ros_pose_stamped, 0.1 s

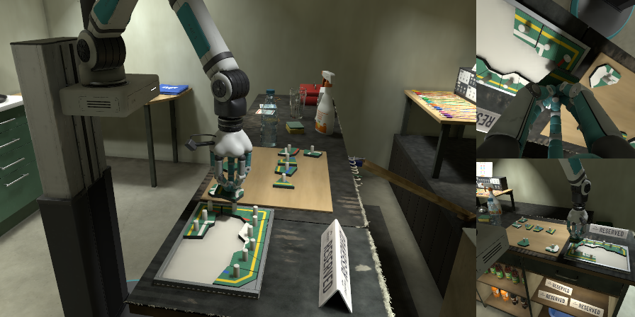R 500 -277 97, 0 1 -100, 50 87 1, 7, tips 0 -12 146, 11 -4 146, 7 9 147, -6 9 147, -11 -4 147. Base. Camera 614 -1094 505, -11 92 -38, 99 12 0
pose: {position: {x: 0.5002, y: -0.2766, z: 0.0973}, orientation: {x: -0.259, y: -0.966, z: -0.005, w: 0.000}}
gripper: {position: 0.0070}
thumb: {thumb_x: 0.0000, thumb_y: -0.0118, thumb_z: 0.1463}
index: {index_x: 0.0112, index_y: -0.0041, index_z: 0.1464}
middle: {middle_x: 0.0072, middle_y: 0.0090, middle_z: 0.1468}
ring: {ring_x: -0.0065, ring_y: 0.0091, ring_z: 0.1472}
little: {little_x: -0.0108, little_y: -0.0041, little_z: 0.1469}
base: {forward: 0.0000, left: 0.0000, turn_left: 0.000}

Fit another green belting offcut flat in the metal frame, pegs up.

pose: {position: {x: 0.4815, y: -0.3264, z: 0.0974}, orientation: {x: -0.259, y: -0.966, z: -0.002, w: 0.000}}
gripper: {position: 0.0000}
thumb: {thumb_x: 0.0000, thumb_y: -0.0048, thumb_z: 0.1423}
index: {index_x: 0.0032, index_y: -0.0011, index_z: 0.1414}
middle: {middle_x: 0.0002, middle_y: 0.0010, middle_z: 0.1408}
ring: {ring_x: 0.0005, ring_y: -0.0009, ring_z: 0.1402}
little: {little_x: -0.0008, little_y: -0.0002, little_z: 0.1409}
